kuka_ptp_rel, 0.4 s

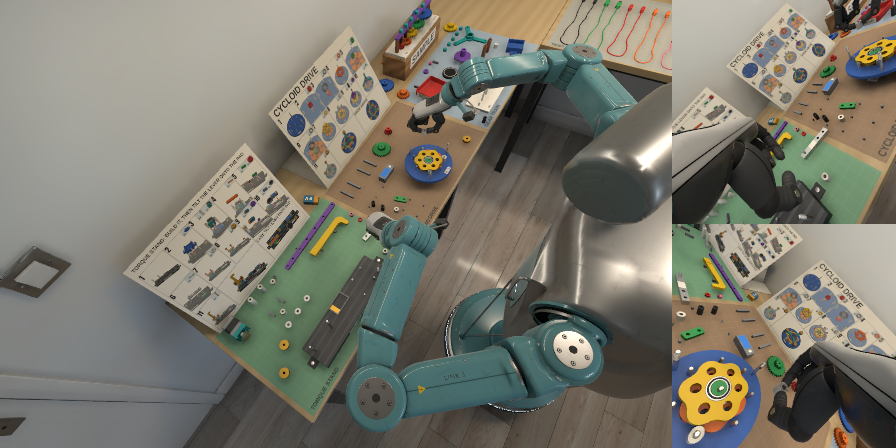R joints 87 59 -68 112 67 -69 32, 561 -240 106, 0 0 -100, 93 36 0, 2, tips 18 34 106, 18 57 108, 6 44 65. L joints 105 50 -84 131 62 -78 65, 482 141 126, 0 0 -100, -95 30 0, 10, tips 17 -29 106, 18 -65 107, 6 -43 74. Torso joints 209. Base. Camera 286 461 916, 36 -33 -87, -82 -55 -13

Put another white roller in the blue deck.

R: PTP_REL {A1 -3.55, A2 -0.83, A3 -1.52, A4 2.06, A5 -5.07, A6 2.06, A7 3.70}
R: GRIP(0.2)
L: GRIP(10.0)
